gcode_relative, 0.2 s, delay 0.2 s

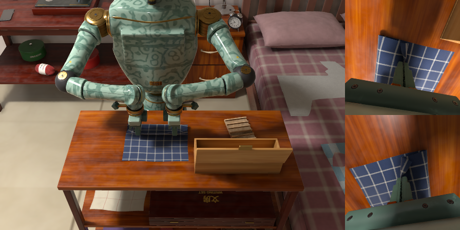R 452 -62 36, -1 0 -100, -100 2 1, 2. L 453 95 37, 0 1 -100, 100 -1 0, 2. Base. Camera 1443 115 1090, -72 -2 -69, -2 100 -1

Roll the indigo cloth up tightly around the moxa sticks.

T1 G91 G1 X0.4 Y-0.1 Z-4.6 A0.2 B0.1 C0.0 S0.0
T2 G91 G1 X-0.1 Y0.3 Z-4.4 A0.0 B0.0 C0.0 S0.0
